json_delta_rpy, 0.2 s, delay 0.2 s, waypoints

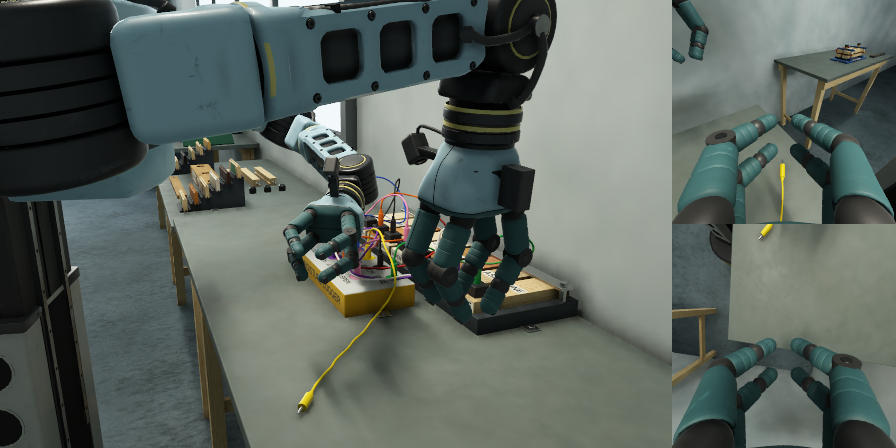R 437 -366 227, -4 8 -100, 91 42 0, 14, tips 19 -15 131, 19 15 131, -19 15 131, -19 -15 131. L 320 -129 179, -36 -88 -29, -92 38 0, 14, tips 19 15 131, 19 -15 131, -19 -15 131, -19 15 131. Base. Camera 289 -811 419, 9 96 -27, 100 -9 -2

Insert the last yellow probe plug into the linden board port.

{"right": {"position": {"x": -0.7, "y": 1.0, "z": 0.3}, "grip": 0.12, "thumb": {"thumb_x": 0.0, "thumb_y": 0.6, "thumb_z": 0.6}, "index": {"index_x": 0.0, "index_y": 0.2, "index_z": 0.1}, "middle": {"middle_x": 0.0, "middle_y": -0.1, "middle_z": 0.0}, "ring": {"ring_x": 0.0, "ring_y": 0.1, "ring_z": 0.1}}, "left": {"position": {"x": -7.8, "y": -29.4, "z": -95.0}, "rotation": {"roll": -0.7, "pitch": 0.0, "yaw": 0.7}, "thumb": {"thumb_x": 0.0, "thumb_y": 0.1, "thumb_z": 0.0}, "index": {"index_x": 0.0, "index_y": -0.4, "index_z": 0.2}, "middle": {"middle_x": 0.0, "middle_y": -0.7, "middle_z": -0.3}, "ring": {"ring_x": 0.0, "ring_y": 0.0, "ring_z": 0.3}}, "base": {"forward": 0.0, "left": -0.4, "turn_left": 0.0}}
